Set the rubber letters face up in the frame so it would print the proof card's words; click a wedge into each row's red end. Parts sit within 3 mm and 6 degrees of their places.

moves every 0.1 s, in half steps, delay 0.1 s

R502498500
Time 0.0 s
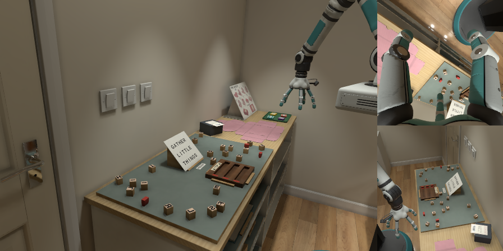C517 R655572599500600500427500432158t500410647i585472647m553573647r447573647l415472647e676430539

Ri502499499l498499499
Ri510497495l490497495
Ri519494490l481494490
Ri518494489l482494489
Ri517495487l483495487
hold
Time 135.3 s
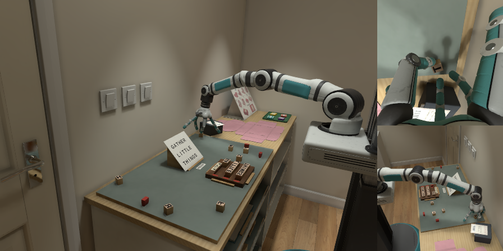C517 R523625634485599502486496599042t500471647i613463629m517523647r483524647l389464631e596536558

R502496500500500502500
hold
hold
hold
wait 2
R503496495
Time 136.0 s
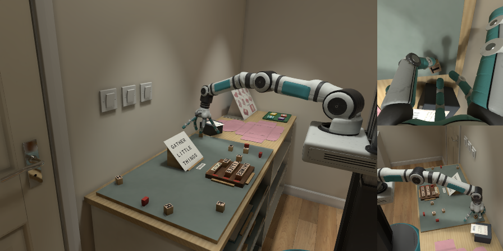C517 R523625635485599502487496599042t500471647i613463629m517523647r483524647l389464631e596537558

hold
R502496498
hold
Rm499499500
R502506498t500504500m497497500r502497500
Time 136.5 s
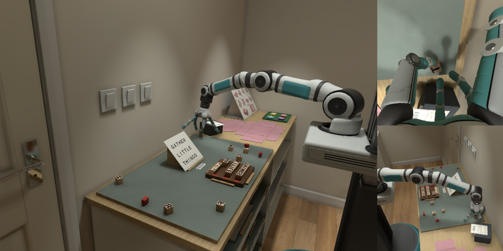C517 R523625634485599502487496599042t500471647i613463629m517523647r483524647l389464631e596536558

R502518498t500507500m495494500r504494500
R502522498t500510500m494492500r506492500
R503516497t500511500m495493500r507491500
R503508497t500505500r503496500
Rt500504500m497496500r503495500
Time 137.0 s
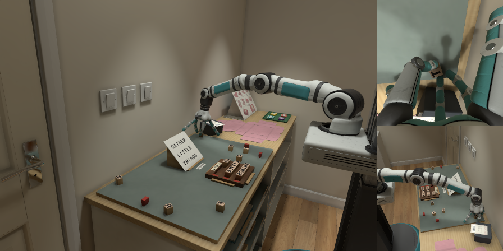C517 R523630634485599502487496599023t500481647i613463629m511516647r488517647l389464631e596539558

Rt500502498i499500501m499498498r501497498l499500499
Ri496501503l501500500
Ri495502504l501500501
Ri495502504r501498499l501500500
R502490498
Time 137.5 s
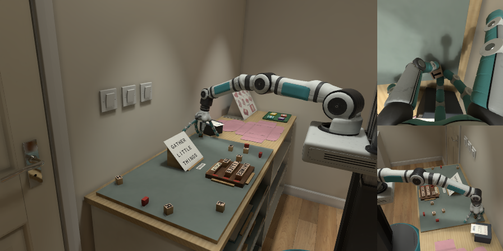C517 R523630634485599502487496599019t500482646i609464632m509513645r489516647l392465633e596539558

R501476496
R506468480502490500500t500502500i499500502l502501502
R512470454502474498500
R516478425501456496500
R519488403499444496500
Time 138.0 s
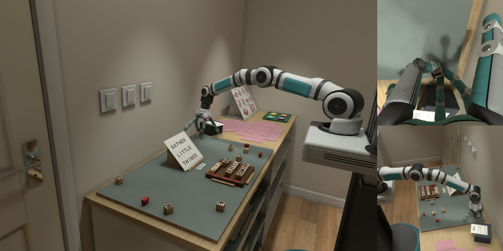C517 R524625630485599502478495597019t500482647i607465634m509513645r489516647l393465634e596528556

R523492390500436498500i501500499l501500501
R525494384500432498500
R526494379498428498500
R528496377496426499500i499500501l499500499
R525496384496430501500
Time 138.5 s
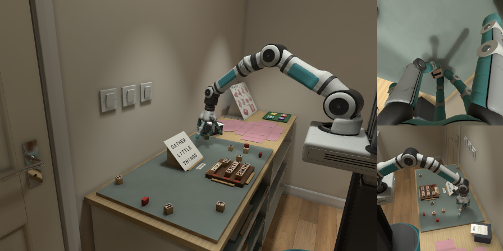C517 R530623600489599494426495567019t500483647i607465634m509513645r489516647l394466635e598505544

R522498397496438501500
R519502420496452501500i502500498l501500500
R513508448498470500500
R506508474498484500500
R504504491i498500501r501497499
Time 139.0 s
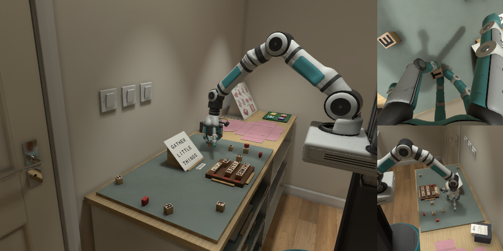C517 R535624576492599487403495523019t500483647i607465634m509513645r489516647l395466635e599494535

R504500499498498500500
hold
hold
R502510500502498498500
R502522500
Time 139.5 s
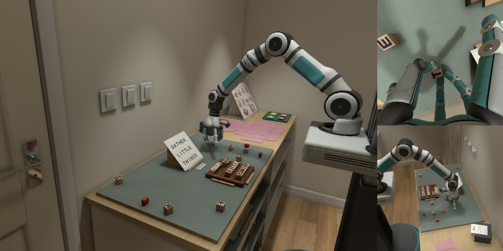C517 R535624574493599486402496520019t500483647i606465635m509513645r489516647l395466635e599494535

R502524500502498498500
R502516502
R502510500
R502504500
R502500500
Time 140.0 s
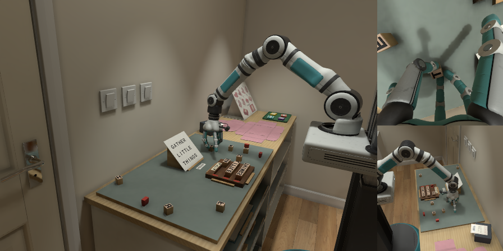C517 R535630574495599487402497518019t500483647i606465635m509513645r489516647l395466635e596498536

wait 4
R502500502
hold
hold
hold
Rt500501499r500498499
Rt500501500r500499500
Rt500499500r500501500
R502496500m501501500r499501500
R502492500t500499500m501502500r499501500
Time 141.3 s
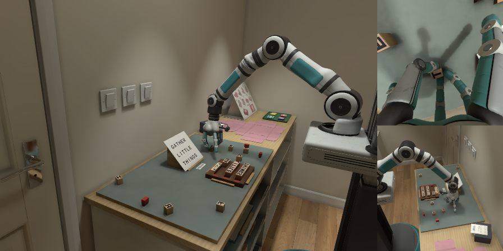C517 R535630575495599487402497518020t500482647i606465635m509513645r489516647l395466635e596498536

R502486500t500498500r499501500
R502480500t500495500i501500500m503504500r497504500
R504472499500504500500t500492500i504499497m506508501r495506500l496499497
R513460495502518498500t500492499i505499496m506508501r495506499l495498496
R524446488501534496500i504499496l495498496
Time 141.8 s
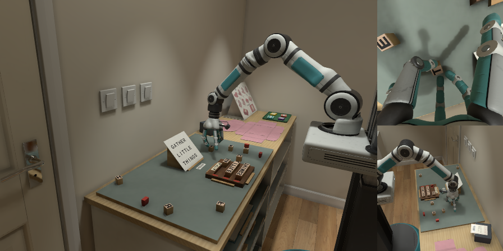C517 R535626574495599487402497520030t500476647i607465634m512517645r486520647l394465634e598495535

R537434482500552492500t500497500i503499497l496499497
R543428480502566489500i502499498l497499498
R539438483504576489500
R528454488504580491500m501501500
R510482498502582491500
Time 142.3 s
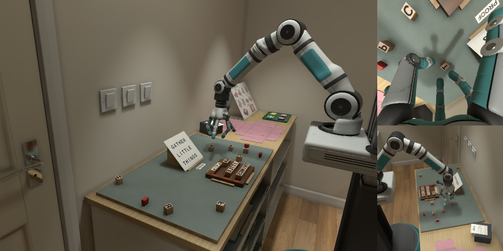C517 R544610570496600492425502566042t500471647i612464630m516523646r483524646l387463629e608482527

R494510508502582491500i501500500
R474540520505582493500l499500499
R461560527505578495500
R461564525505566497500
R468556522505552497500
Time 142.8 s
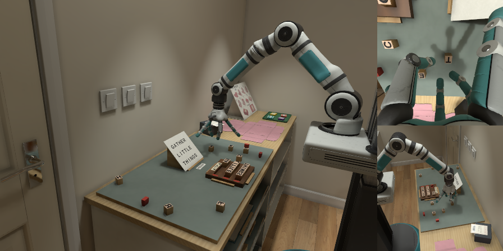C517 R541613573499600497484503599043t500470647i613464630m517524646r483524646l388464630e603486529

R480540513504536499500i502499498l498499498
R491526506502520502500
R497512503
Ri500500499l499500499
R502498500500500500500
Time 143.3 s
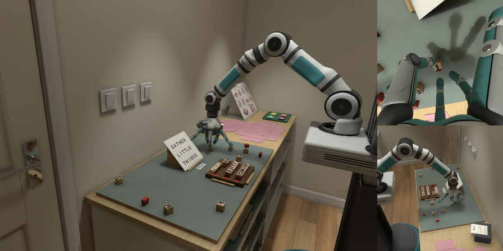C517 R535625577500600500521500598043t500470647i613463629m517524646r483524646l387463629e596495532

hold
R502500500t500502500m500499500r501499500
R502512498500498500500t500505500i501500500m497497500r503496500
R500522498500496500500t500509500m495494500r505494500
R500520498t500510500m494492500r506492500
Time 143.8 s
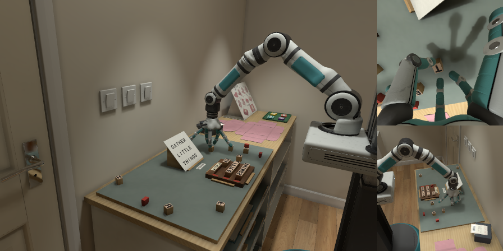C517 R535627577500600500520500598040t500473647i613463628m517523646r483523646l389464631e596495532

R502512500t500506500m493491500r506491500
R504506499t500505500m497496500r503496500
Rt500500499m497496500r499500499
Rt500504498i499500501m500499499r501497498l499500499
R502498502i498501502r502496498l501500501
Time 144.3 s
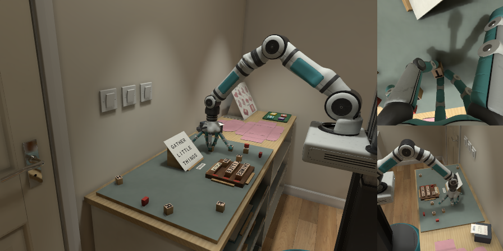C517 R535630577500600500519500598023t500480648i613463629m510514647r488517648l389464631e594497533

R502484502i497501503
R502466500l501500501
R501438496500498500500
R502414491500492500500
R507410476498482498500
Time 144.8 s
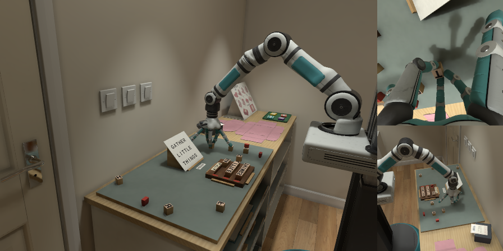C517 R534623577500600500518500598022t500481647i610464632m510513646r488518647l390464632e597493531

R509422459498470498500i499500501l501500501
R511452438497454497500
R513484419495440495500
R515510404495428495500
R516520398493422495500
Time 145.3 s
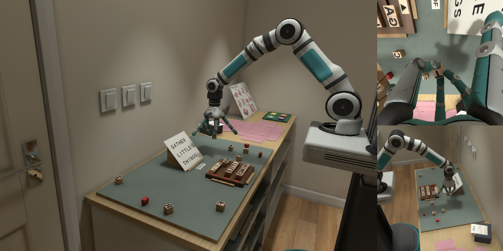C517 R537607563503600499483502599022t500481647i609465633m510513646r488518647l391464633e603482521

R517522394491420496500
R519524393491420498500
R518524396489420498500
R517522400489422498500
R516520415489434498500
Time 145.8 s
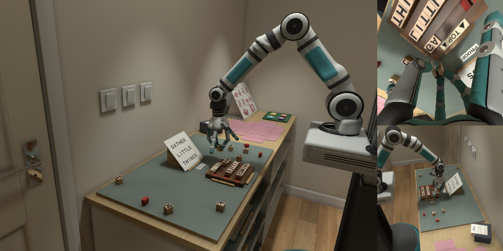C517 R541614534508600496420509560022t500481647i609465633m510513646r488518647l391464633e602479511

R513518431491448498500
R510518455494466499500
R505514476496482501500
R504508491498492500500
hold
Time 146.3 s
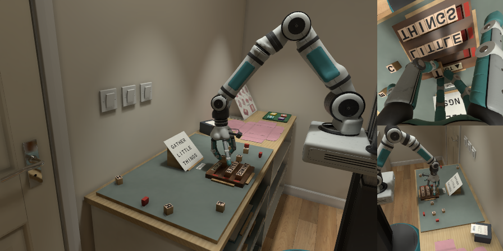C517 R543619518512599494403513521022t500481647i609465633m510513646r488518647l391464633e600479505

hold
hold
R504512501500500502500
R507528503502500502500
R507528503502500502500
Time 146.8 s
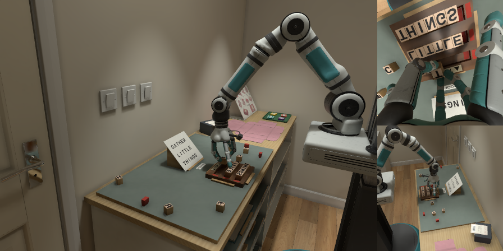C517 R544622517511599495403512519022t500481647i609465633m510513646r488518647l391464633e599480505

R502516502
R500506502501500504500
R498502502504500507500
R502504502506500509500
R506508499507500513500
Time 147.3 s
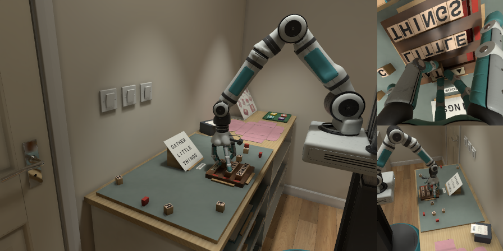C517 R544626518508600497402509520022t500481647i609465633m510513646r488518647l391464633e597481505

R508510498507500513500
R508508500507500511500
R507504503
R507500505
Rr501495498
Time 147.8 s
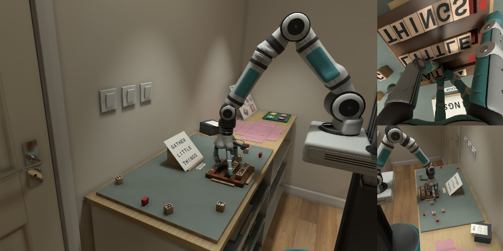C517 R545628518499600502402499520022t500481647i609465633m510513646r488518647l391464633e599480504

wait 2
R502500502t500501499r501497499
Rt500499500r501500500
R502498502r500501500
R504496501m501501500r499501500
R504490501t500499500m501502500
R502484500m501502500r499501500
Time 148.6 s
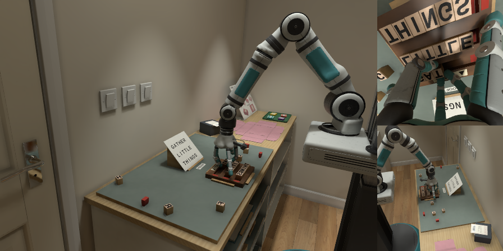C517 R545628518500600502402499520024t500480647i609465633m510513646r488519648l391464633e599480504

R502472500t500495500m503505500r497504500
R502462500t500492500i502499498m505507501r495505500l498500498
R502454502i503499497m505507501r496504500l497499497
R502456502m504505501r498502500
R502472502i503499497r499500499
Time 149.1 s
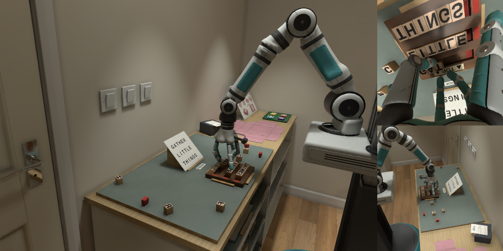C517 R545620518499600502402499520038t500472647i610464632m515520646r484523647l391465633e605475503

Ri504499496l496499496
hold
hold
Rl498499498
B500505500
